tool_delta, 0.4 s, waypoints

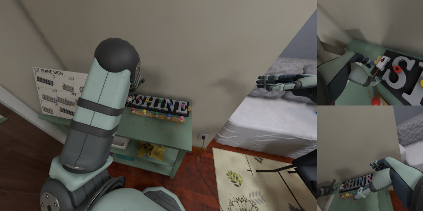R 304 173 252, -86 31 42, 50 26 83, 81, tips 13 -10 103, 18 89 104, 3 90 105, -11 90 102. L -190 471 530, 13 97 20, 85 -1 -53, 37, tips 13 -15 105, 20 -64 106, 5 -64 105, -8 -34 55. Base. Camera 558, 0 72 69, 100 0 0

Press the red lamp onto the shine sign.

R500500500 L474534498496482530499t500500500i500501500m500499500r500500500 B500500500
